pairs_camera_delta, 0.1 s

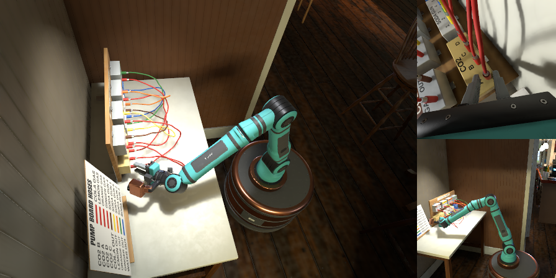R -339 135 1274, -88 -29 38, -4 84 54, 26. Camera 1229, 12 -58 -81

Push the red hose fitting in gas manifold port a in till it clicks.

position x=-7 y=-3 z=+3 rotation rx=+0.0 ry=+0.0 rz=-0.1
